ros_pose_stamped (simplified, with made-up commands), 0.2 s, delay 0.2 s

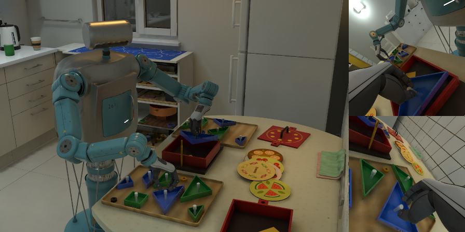R 595 -235 823, 0 0 -100, 69 72 0, 21, tips 15 28 124, 23 64 125, 6 65 125. L 460 204 866, 0 1 -100, -6 100 1, 4, tips 17 -36 124, 24 -55 125, 6 -55 125. Base. Camera 1395 -1309 1614, -54 77 -35, 82 57 -1
right_pose: {position: {x: 0.5947, y: -0.2353, z: 0.8229}, orientation: {x: -0.372, y: -0.928, z: 0.000, w: 0.001}}
right_gripper: {position: 0.0213}
right_thumb: {thumb_x: 0.0151, thumb_y: 0.0283, thumb_z: 0.1242}
right_index: {index_x: 0.0234, index_y: 0.0641, index_z: 0.1249}
right_middle: {middle_x: 0.0060, middle_y: 0.0651, middle_z: 0.1249}
left_pose: {position: {x: 0.4601, y: 0.2037, z: 0.8663}, orientation: {x: 0.029, y: -1.000, z: -0.006, w: 0.001}}
left_gripper: {position: 0.0038}
left_thumb: {thumb_x: 0.0166, thumb_y: -0.0360, thumb_z: 0.1243}
left_index: {index_x: 0.0245, index_y: -0.0549, index_z: 0.1251}
left_middle: {middle_x: 0.0061, middle_y: -0.0548, middle_z: 0.1249}
base: {forward: 0.0000, left: 0.0000, turn_left: 0.000}

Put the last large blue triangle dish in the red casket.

right_pose: {position: {x: 0.5950, y: -0.2344, z: 0.8086}, orientation: {x: -0.370, y: -0.929, z: -0.003, w: 0.000}}
right_gripper: {position: 0.0214}
right_thumb: {thumb_x: 0.0153, thumb_y: 0.0286, thumb_z: 0.1246}
right_index: {index_x: 0.0234, index_y: 0.0634, index_z: 0.1249}
right_middle: {middle_x: 0.0060, middle_y: 0.0646, middle_z: 0.1250}
left_pose: {position: {x: 0.4589, y: 0.2059, z: 0.8445}, orientation: {x: 0.015, y: -1.000, z: -0.017, w: 0.002}}
left_gripper: {position: 0.0000}
left_thumb: {thumb_x: 0.0176, thumb_y: -0.0461, thumb_z: 0.1212}
left_index: {index_x: 0.0231, index_y: -0.0497, index_z: 0.1233}
left_middle: {middle_x: 0.0063, middle_y: -0.0505, middle_z: 0.1231}
base: {forward: 0.0000, left: -0.0001, turn_left: 0.000}
